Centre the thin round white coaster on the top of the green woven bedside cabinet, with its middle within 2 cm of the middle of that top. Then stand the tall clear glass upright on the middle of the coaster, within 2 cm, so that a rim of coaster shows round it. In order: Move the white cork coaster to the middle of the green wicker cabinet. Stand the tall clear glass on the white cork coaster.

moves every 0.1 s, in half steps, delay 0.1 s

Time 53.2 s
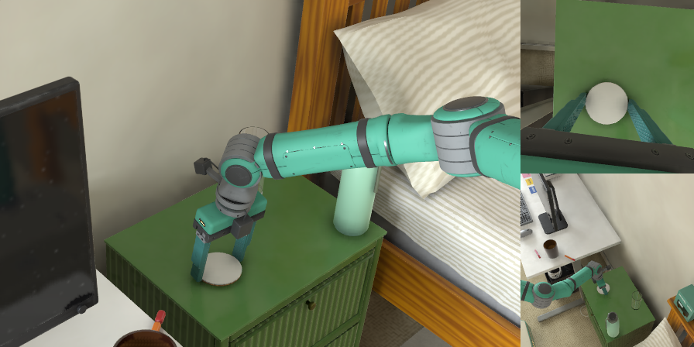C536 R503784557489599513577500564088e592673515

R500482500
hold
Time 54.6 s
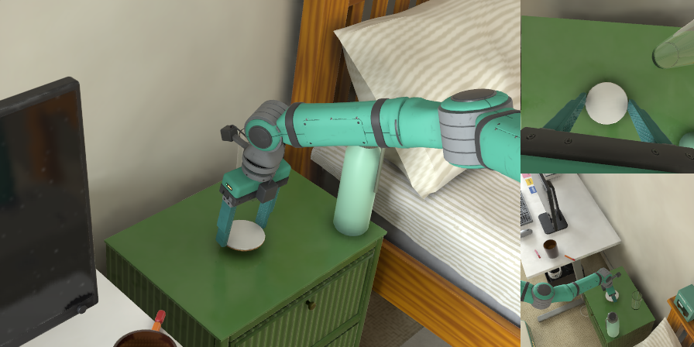C536 R515780578489599513577500564088e594670516

R516524532
R508522516
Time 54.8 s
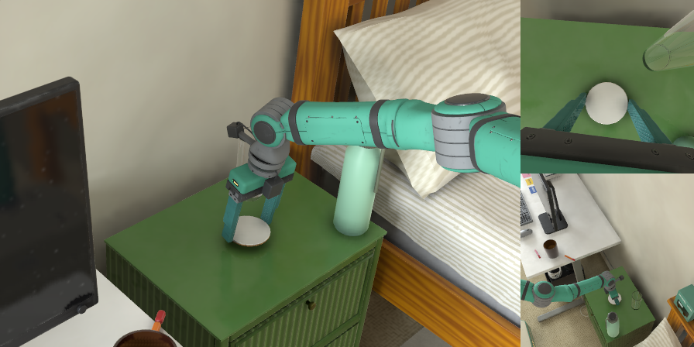C536 R517782583489599513577501564088e591671515

R504514508
R500508503
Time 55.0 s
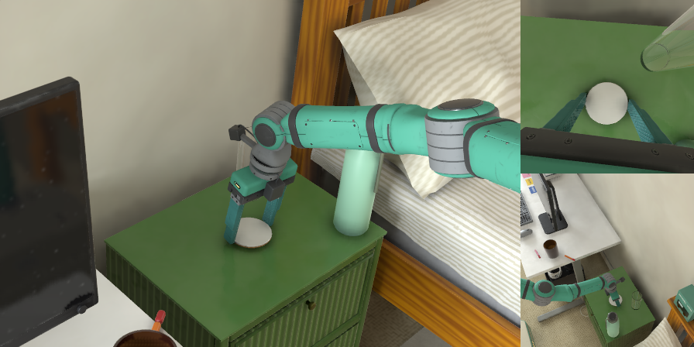C536 R518784584489599513577500564088e589673514

R498506499500500500528
hold
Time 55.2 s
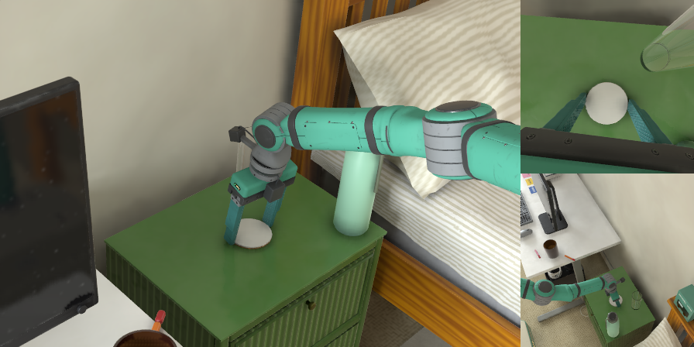C536 R518785584489599513577500564094e588674513

R500502500
hold
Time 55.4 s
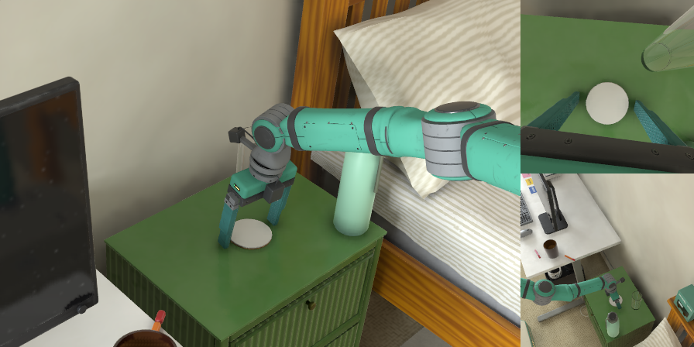C536 R518785584489599513577500564116e588674513

hold
hold
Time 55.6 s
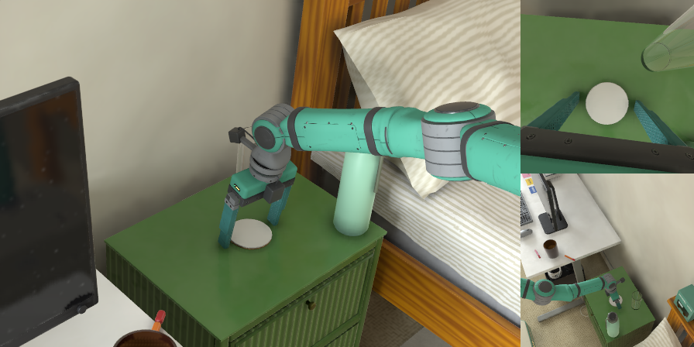C536 R518785584489599513577500564116e588674513

R500486500502500501500
R500470503
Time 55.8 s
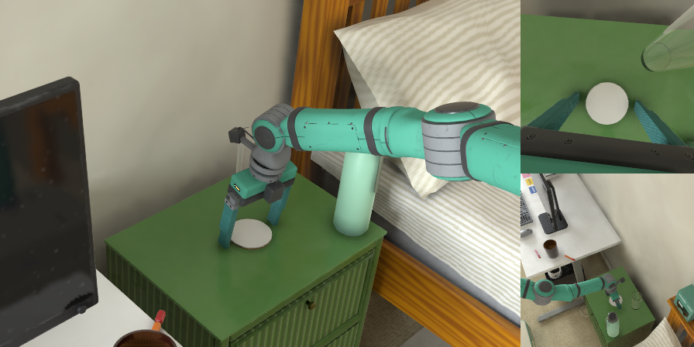C536 R518785584489599513577500564116e588674513

R503452510503502502500
R504438515506504505500e549462524
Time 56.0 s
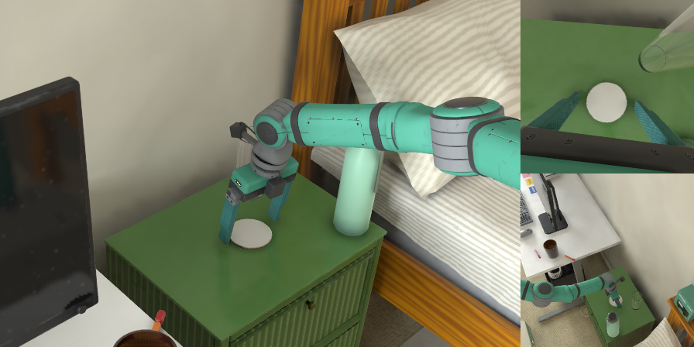C536 R518781585488598514577500563116e591672515

R507426528511506508500e564456527
R510420537516508512477e569458524
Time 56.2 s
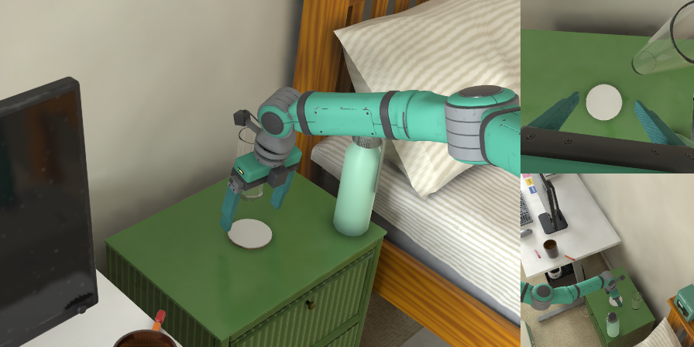C536 R518774587487598518578500562116e596669517

R513418547518510516500e573462519
R513420549523510517500e569466514
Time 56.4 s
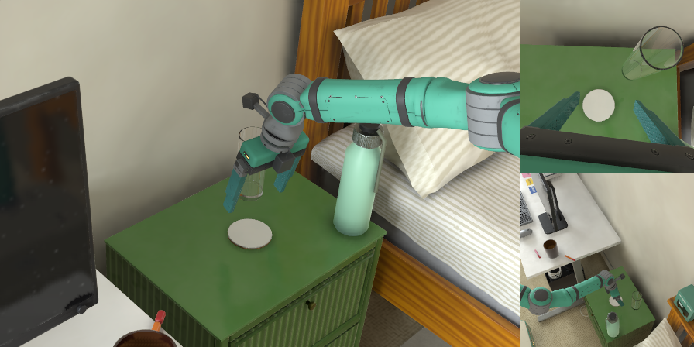C536 R519765591483595525581499559098e603664520

R513426549523510517500e560470509
R511434546521510515500
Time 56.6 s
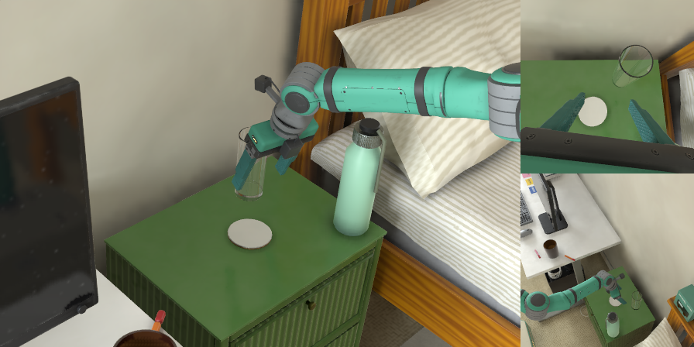C536 R521756597478592533583500556093e611660521

R511442543518508513500
R507454538516508509500
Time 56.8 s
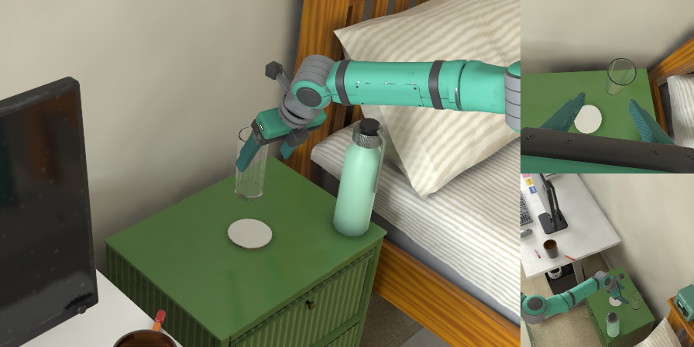C536 R522750601474588541585500553093e616657522

R505466534512506507500
R503478527511504506500
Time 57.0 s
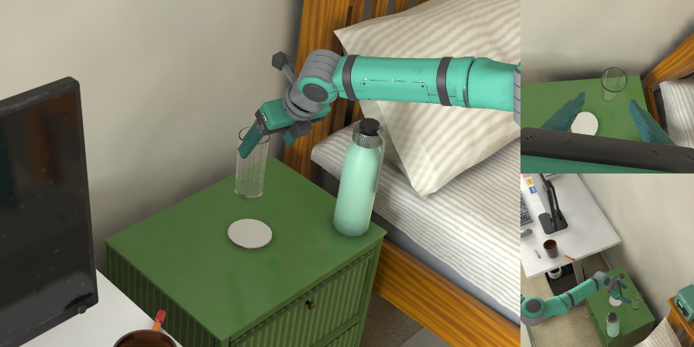C536 R523745605473585546586500551093e619656522

R501490518
R497500510503502502500
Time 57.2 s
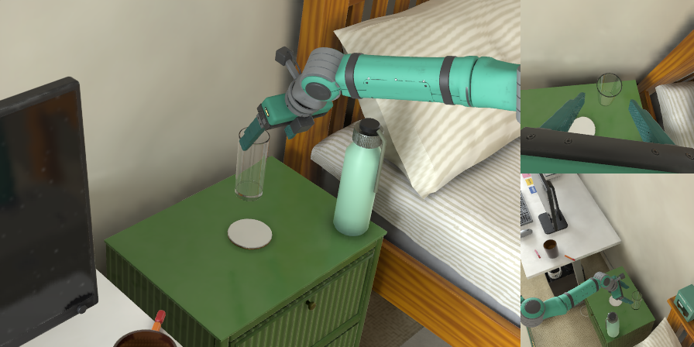C536 R523743608472583549587500550093e620656522

R498502506
R500502503
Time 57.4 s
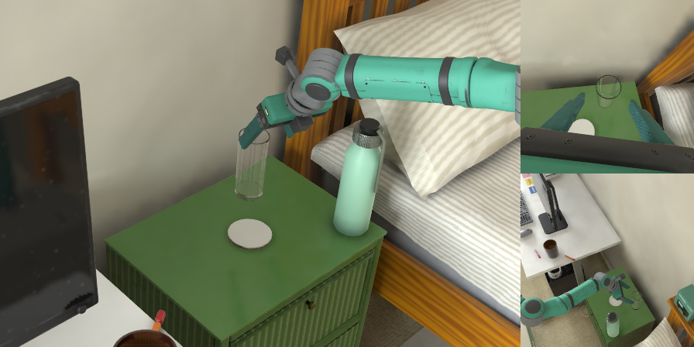C536 R523743609472582550587500549093e620657522

hold
hold
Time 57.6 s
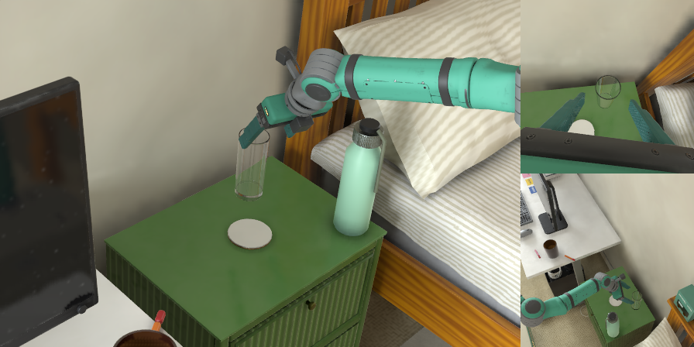C536 R523743609472582550587500549093e620657522

R494514508
R490530517e468510499
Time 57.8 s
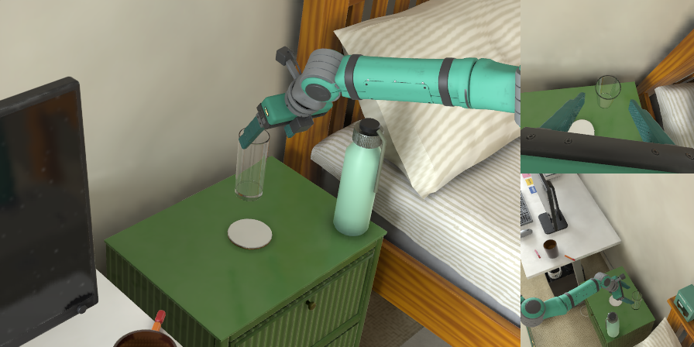C536 R523744609472582550587500549093e620657522

R484544525
R481552533
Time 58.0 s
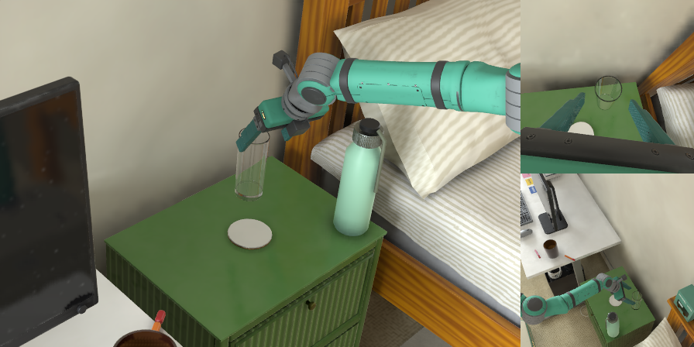C536 R521748612472582550587500549093e617658522

R481558533
R482554534
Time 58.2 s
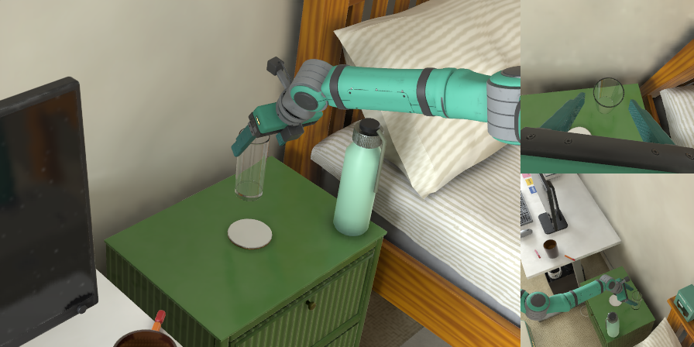C536 R519754615472582549587500549093e610661521

R486544529
R486536522
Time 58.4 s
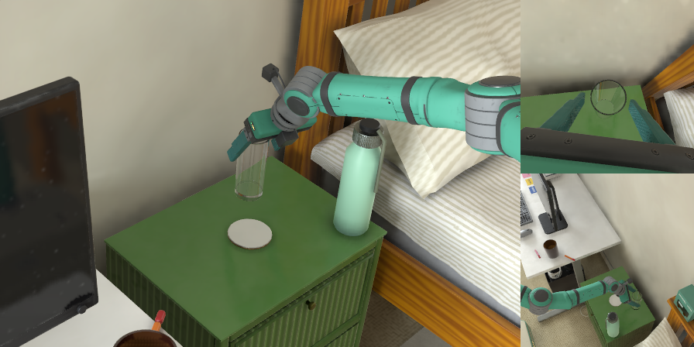C536 R517759619472582549587501549093e603665519

R491522516
R494516508
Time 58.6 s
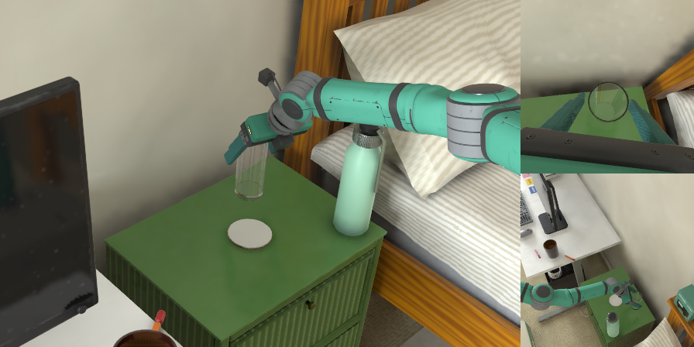C536 R516763621472582549587501549093e596668517

hold
R499502502
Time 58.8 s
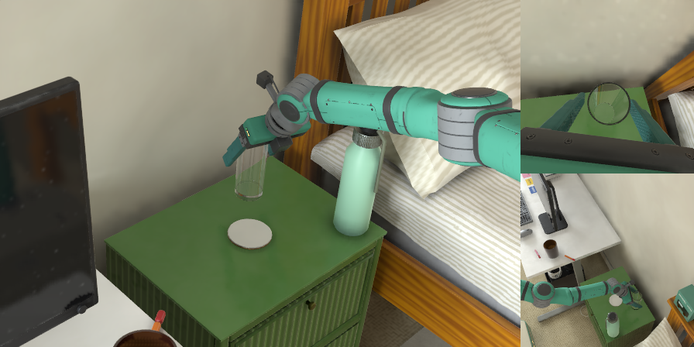C536 R516764621472582550587501549093e593669516

hold
R500500500500500500465
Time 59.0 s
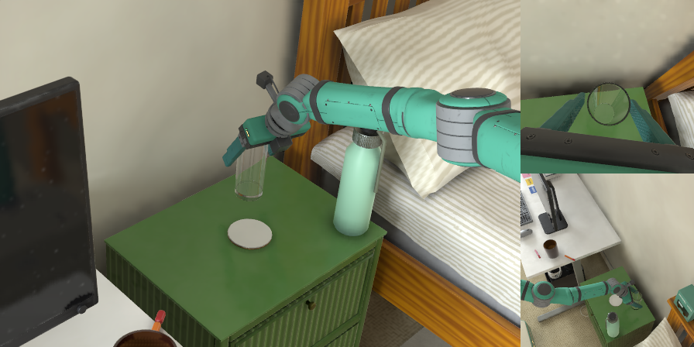C536 R516764622472582550587500549093e592669516

R500500500
hold
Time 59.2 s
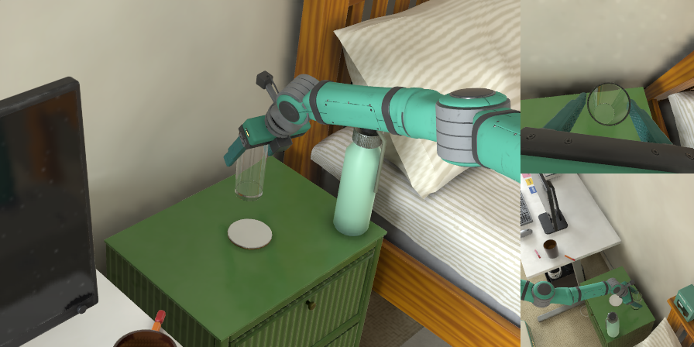C536 R516764622472582550587500549072e592669516

hold
hold
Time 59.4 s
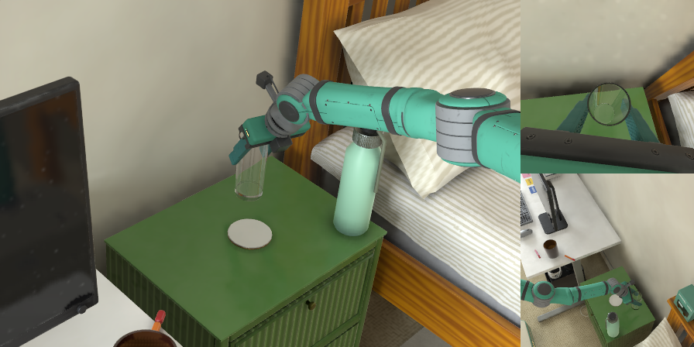C536 R516764622472582550587500549063e592669516

R500500500500500500493
R500500500500500500504
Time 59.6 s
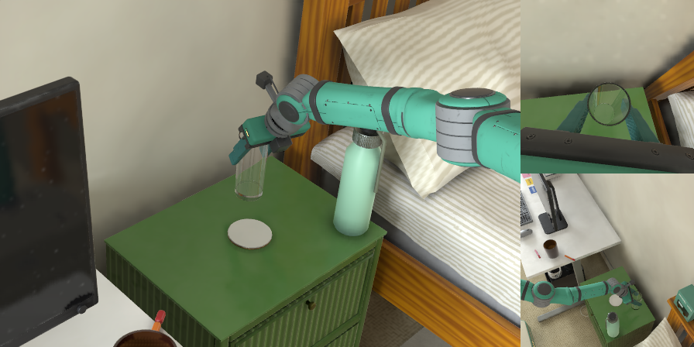C536 R516764622472582550587500549063e592669516

R500492497
R499484494
